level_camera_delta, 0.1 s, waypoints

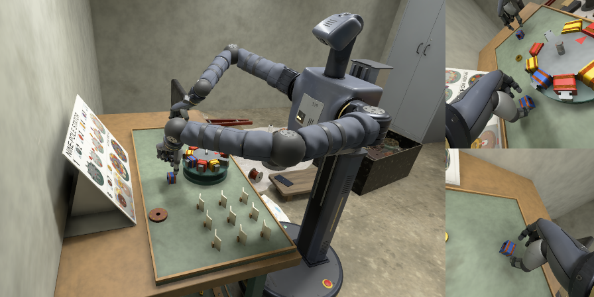R -153 555 1183, 0 100 0, -91 0 41, 27, tips 15 18 124, 15 75 126, 7 44 74, -10 41 66, -22 39 59. L -124 554 838, 0 100 0, 37 0 -93, 21, tips 15 -21 124, 15 -72 126, 6 -44 74, -10 -40 66, -21 -40 59. Base. Camera 628, 4 48 87, 100 -9 0

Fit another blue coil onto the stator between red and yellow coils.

R500500500500500500499t500500500i500500500m500500500r500500500l500500500 L500504499500500500505t500503500i500497499m500500500r500500499l500501500 B500500500
